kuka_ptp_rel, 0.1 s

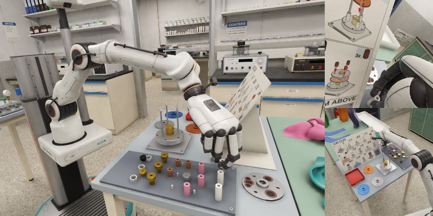R joints -12 41 62 -43 53 33, 861 117 44, 5 -2 -100, 94 -34 5, 4, tips 22 54 176, 34 80 178, 8 79 177, -14 60 80, -31 59 72. Torso joints 378. Base. Camera 1050 -327 373, -64 70 -33, 75 65 -7

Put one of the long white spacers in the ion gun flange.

PTP_REL {A1 0.00, A2 -0.03, A3 -0.20, A4 0.04, A5 0.25, A6 -0.23}
GRIP(0.0)
